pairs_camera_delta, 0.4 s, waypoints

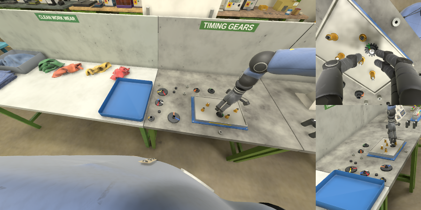R 460 26 741, 2 60 80, -88 40 -28, 36, tips 0 -29 176, 15 29 179, -15 28 178. Base. Camera 706, -1 -59 -81

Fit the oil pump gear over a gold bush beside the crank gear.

position x=+17 y=-126 z=+79 rotation rx=+0.2 ry=+1.8 rz=+2.6 grip=+1 thumb thumb_x=+0 thumb_y=-1 thumb_z=+1 index index_x=+0 index_y=+0 index_z=+0 middle middle_x=+0 middle_y=+0 middle_z=+0 | base forward=+0 left=+0 turn_left=+0.0
